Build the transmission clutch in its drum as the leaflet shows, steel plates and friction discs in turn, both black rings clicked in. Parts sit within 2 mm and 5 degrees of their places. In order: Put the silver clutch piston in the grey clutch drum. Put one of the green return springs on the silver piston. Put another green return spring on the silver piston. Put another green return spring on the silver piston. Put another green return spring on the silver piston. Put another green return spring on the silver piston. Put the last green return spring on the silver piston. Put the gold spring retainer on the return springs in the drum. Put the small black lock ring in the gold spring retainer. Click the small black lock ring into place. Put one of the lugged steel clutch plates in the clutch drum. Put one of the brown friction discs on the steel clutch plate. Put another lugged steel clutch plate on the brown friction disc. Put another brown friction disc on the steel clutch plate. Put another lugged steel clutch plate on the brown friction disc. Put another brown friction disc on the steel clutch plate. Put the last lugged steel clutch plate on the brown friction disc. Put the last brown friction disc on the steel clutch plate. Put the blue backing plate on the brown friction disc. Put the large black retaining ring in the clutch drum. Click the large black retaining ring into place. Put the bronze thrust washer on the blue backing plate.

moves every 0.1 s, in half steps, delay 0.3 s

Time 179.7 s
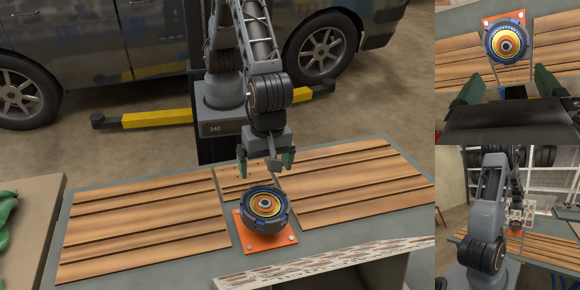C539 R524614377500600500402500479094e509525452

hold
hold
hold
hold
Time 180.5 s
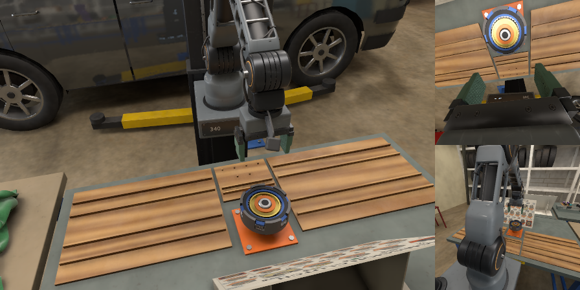C539 R523609380500600500402500479094e508523456

hold
hold
hold
hold
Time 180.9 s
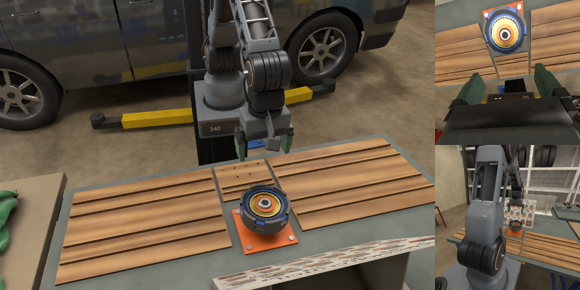C539 R523609380500600500402500479094e508523456

done
